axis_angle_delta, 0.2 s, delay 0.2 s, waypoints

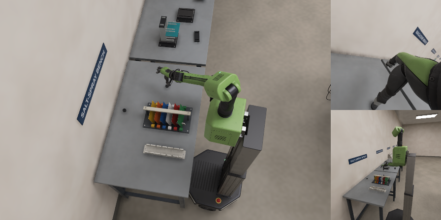R 527 -450 181, 32 -8 -95, 76 -57 31, 96, tips 15 -12 123, 24 101 126, 6 107 125, -10 40 66. Base. Camera 87 603 1881, 18 -42 -89, -96 -26 -8

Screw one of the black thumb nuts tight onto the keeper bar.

position: 0.0 0.1 0.0; rotation: 0.27 0.75 0.61 0.1; thumb: 0.0 0.0 0.0; index: 0.0 0.4 -0.2; middle: 0.0 -0.1 0.0; ring: 0.0 0.0 0.0
base: 1.6 0.0 -3.0
